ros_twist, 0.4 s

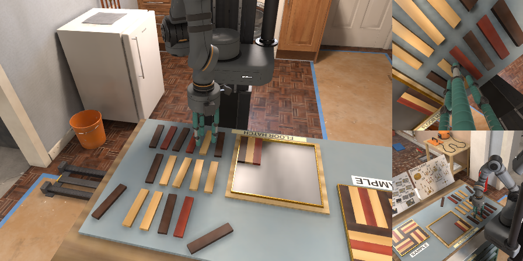R 354 -17 39, -1 0 -100, -8 -100 0, 46. Base. Camera 1062 117 667, -75 -17 -64, -19 98 -4

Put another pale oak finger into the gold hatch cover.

twist: {linear: {x: 0.000, y: 0.001, z: -0.016}, angular: {x: 0.00, y: 0.00, z: 0.00}}
gripper: {position: 0.047}
cmd_vel: {linear: {x: 0.000, y: 0.000}, angular: {z: 0.000}}
